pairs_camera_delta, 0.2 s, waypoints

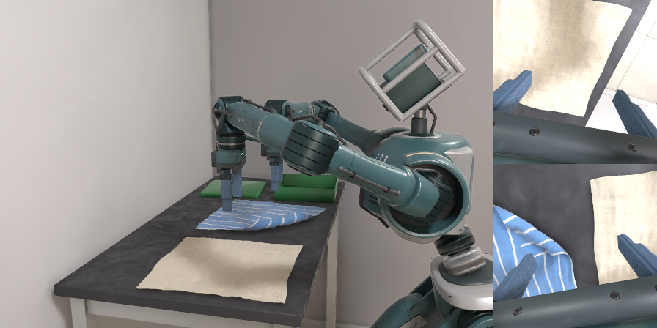R 90 52 1447, 1 98 20, -17 20 -96, 110. L -32 81 1166, 1 98 20, -17 20 -96, 110. Base. Camera 1300, -1 -98 -20

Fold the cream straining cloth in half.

R: position x=-3 y=+2 z=-1 rotation rx=+0.0 ry=+3.3 rz=+0.7 grip=-38 | L: position x=-2 y=+2 z=-2 rotation rx=+0.0 ry=-3.0 rz=-0.6 grip=-39 | base forward=+0 left=+0 turn_left=+0.0
